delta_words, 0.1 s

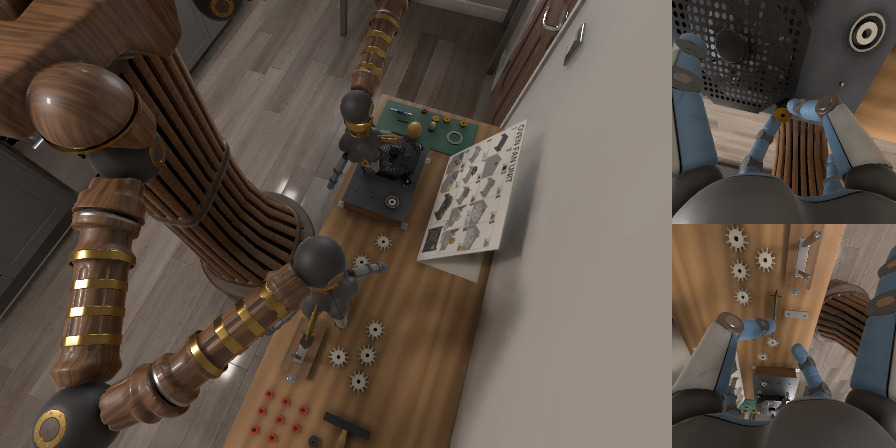R -34 802 168, 0 100 0, -49 0 87, 40, tips 0 -30 179, 144 0 159, 0 30 179, -146 0 157. L 76 943 634, 13 99 9, 56 0 -83, 21, tips 0 20 179, 126 0 171, 0 -21 179, -133 0 168. Base. Camera 1938, -2 91 41, 100 2 0

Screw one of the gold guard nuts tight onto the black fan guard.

R right 0 close 1t500500500i502500498m500500500r500500500 L down 6 away 1 close 15t500495497i500500500m500507497r500500500
